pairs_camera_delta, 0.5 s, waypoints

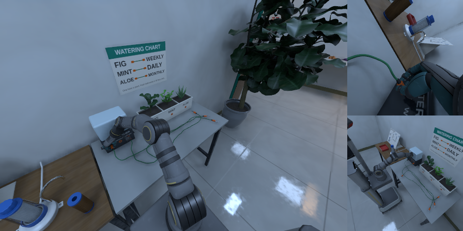R -400 208 749, -18 61 77, -76 41 -50, 8, tips 16 28 104, 20 49 105, 3 49 104. Base. Camera 689, 0 -77 -63

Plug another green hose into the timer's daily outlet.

position x=+3 y=+3 z=-3 rotation rx=+0.3 ry=+0.0 rz=+0.4 grip=-8 thumb thumb_x=+1 thumb_y=+31 thumb_z=-16 index index_x=-3 index_y=-19 index_z=-10 middle middle_x=+1 middle_y=-8 middle_z=-4 | base forward=+1 left=+0 turn_left=+0.0
